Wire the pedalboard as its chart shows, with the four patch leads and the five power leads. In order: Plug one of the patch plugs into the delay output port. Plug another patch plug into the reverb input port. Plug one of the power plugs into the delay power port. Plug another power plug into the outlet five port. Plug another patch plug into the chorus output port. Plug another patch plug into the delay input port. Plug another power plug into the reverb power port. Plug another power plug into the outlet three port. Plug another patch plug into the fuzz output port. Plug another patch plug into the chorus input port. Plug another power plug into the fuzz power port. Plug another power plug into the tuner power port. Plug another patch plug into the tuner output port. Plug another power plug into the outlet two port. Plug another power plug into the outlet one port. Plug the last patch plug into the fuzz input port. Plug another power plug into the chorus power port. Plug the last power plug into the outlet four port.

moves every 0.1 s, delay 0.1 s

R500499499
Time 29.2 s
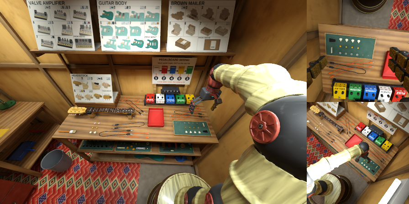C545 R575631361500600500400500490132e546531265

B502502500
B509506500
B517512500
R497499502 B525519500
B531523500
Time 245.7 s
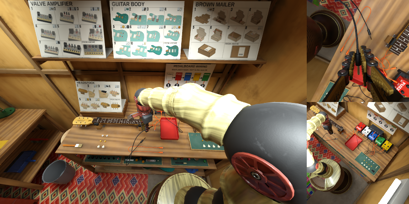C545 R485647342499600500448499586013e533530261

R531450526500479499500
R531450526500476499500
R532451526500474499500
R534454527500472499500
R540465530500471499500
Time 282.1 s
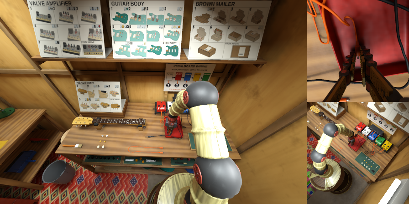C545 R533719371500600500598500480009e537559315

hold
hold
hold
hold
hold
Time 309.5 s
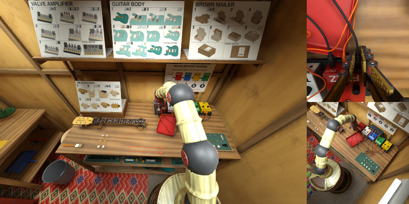C545 R510708421501599512400500504012e525573332

hold
hold
R501497498500500500510
R501497498500500500508
hold
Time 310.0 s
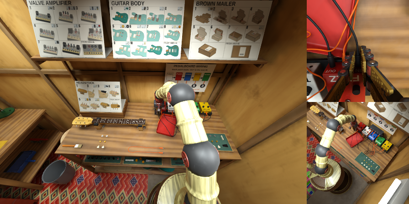C545 R510708419501599513400500503012e525572329

hold
hold
hold
hold
hold
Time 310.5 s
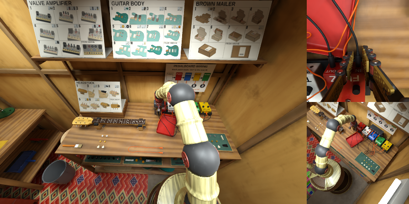C545 R510708419501599513400500504020e525571329

R501484498500501500504
R502469494
R505459483
R510460470500498500500
R517473458498492500500
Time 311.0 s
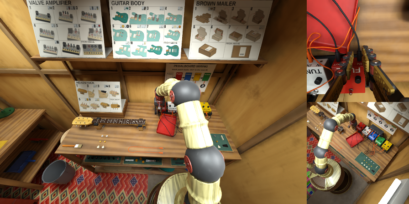C545 R511695414501599513400500504023e527564323

R524489450495485500500
R527501447493481499500
R527505448492479499500
R524508451493480499500
R521509457495484498500
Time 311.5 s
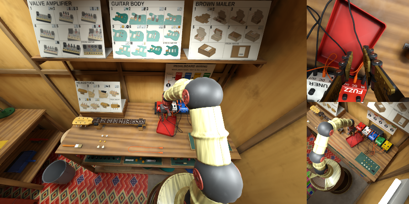C545 R523692388499600505404500473024e533552308

R516509466496490498500
R511506476497495499500
R507504485
R505502491
R503501495
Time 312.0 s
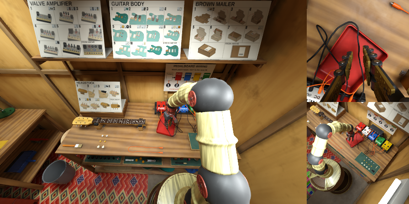C545 R529696375500600500408500461024e536549303

R502499497
hold
hold
R497512505
R494525510500501500500
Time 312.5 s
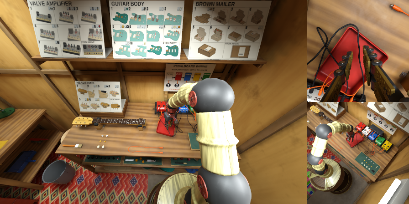C545 R529697374500600500408500461024e536549303

R495529509500502500500
R497525505501502500500
R500518500
R501511498501501501500
R502505498
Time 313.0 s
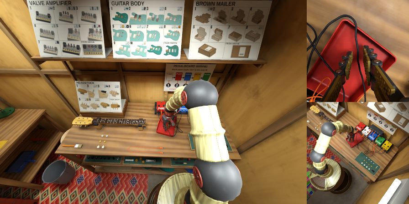C545 R527711377500600500407500463024e534557312

hold
hold
hold
R500498499500500500476
hold
hold
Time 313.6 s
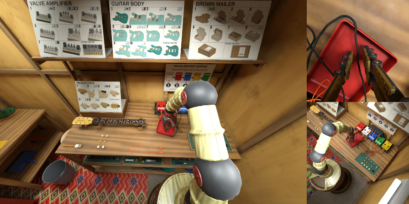C545 R527712377500600500407500464024e534558313

hold
hold
hold
hold
hold
